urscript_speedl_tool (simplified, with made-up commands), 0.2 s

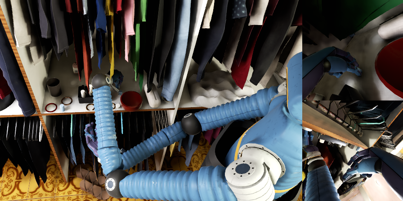R -178 1104 734, -14 -89 43, -74 38 55, 32, tips 15 18 145, 24 65 142, 6 65 142, -9 31 70. L -87 1115 1033, 11 95 30, -32 32 -89, 15, tips 15 -27 145, 23 -56 142, 6 -59 142, -9 -35 59. Camera 2058, 7 77 64, 100 -9 0

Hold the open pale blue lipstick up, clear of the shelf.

right: speedl(in_tool([0.000, 0.000, 0.000, 0.00, 0.00, 0.00]), a=5)
right: rq_move(184)
right: set_thumb([0.000, 0.000, 0.000])
right: set_index([0.000, 0.000, 0.000])
right: set_middle([0.000, 0.000, 0.000])
right: set_ring([0.000, 0.000, 0.000])
left: speedl(in_tool([0.041, 0.075, -0.054, 0.03, 0.02, 0.02]), a=5)
left: rq_move(255)
left: set_thumb([0.000, 0.000, 0.000])
left: set_index([0.000, 0.000, 0.000])
left: set_middle([0.000, 0.000, 0.000])
left: set_ring([-0.005, -0.007, -0.006])
